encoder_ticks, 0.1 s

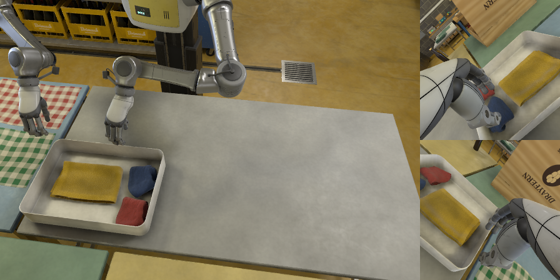R joints 75 65 -88 112 49 -48 64, 685 -208 210, 0 0 -100, 95 31 0, 48, tips 13 19 134, 25 83 135, 6 83 135, -11 83 131. L joints 59 38 -63 115 33 -90 80, 644 63 211, 1 0 -100, -100 2 -1, 48, tips 13 -19 134, 25 -83 136, 7 -83 135, -12 -84 132. Torso joints 804. Base. Camera 1236 551 1065, -60 -16 -79, -27 96 1
2901,2786,1047,3326,2608,1505,2779,48,13,19,134,25,83,135,6,83,135,-11,83,131,2719,2485,1330,3362,2424,1019,2953,48,13,-19,134,25,-83,136,7,-83,135,-12,-84,132,804,0,0,2048

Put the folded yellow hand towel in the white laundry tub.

2907,2791,1046,3328,2623,1504,2770,47,13,19,134,25,83,135,7,83,135,-12,83,131,2721,2488,1334,3366,2435,1013,2951,48,13,-19,134,25,-83,136,7,-83,135,-12,-84,132,804,0,0,2048
